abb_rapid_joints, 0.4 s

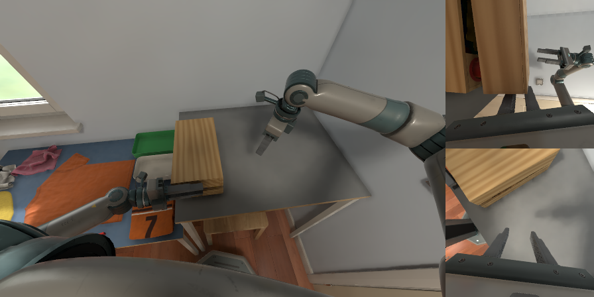R joints 77 32 -79 115 79 -89 13, 546 -69 183, 7 16 -99, 93 -38 0, 59. L joints -21 54 -21 128 -56 25 -174, 366 141 108, 38 -91 -14, 19 -7 98, 20. Torso joints 905. Base. Head 10 52. Camera 128 14 676, 60 11 -79, 17 -98 0
T_ROB_R: MoveAbsJ [77.2,31.6,-78.9,114.6,79.3,-88.8,13.3], vmax, fine, tool0;
T_ROB_R: g_MoveTo 59.3;
T_ROB_L: MoveAbsJ [-20.9,54.4,-20.6,127.8,-55.7,25.3,-173.6], vmax, fine, tool0;
T_ROB_L: g_MoveTo 19.6;
Set_torso [904.7];
Set_base [0.0,0.0,0.0];
Set_head [10.0,52.0];

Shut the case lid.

T_ROB_R: MoveAbsJ [77.1,31.5,-78.9,114.5,79.2,-88.7,13.2], vmax, fine, tool0;
T_ROB_L: MoveAbsJ [-24.3,45.7,-14.1,124.3,-64.5,33.6,-173.1], vmax, fine, tool0;
T_ROB_L: g_MoveTo 17.7;
Set_torso [905.7];
Set_head [9.8,51.9];
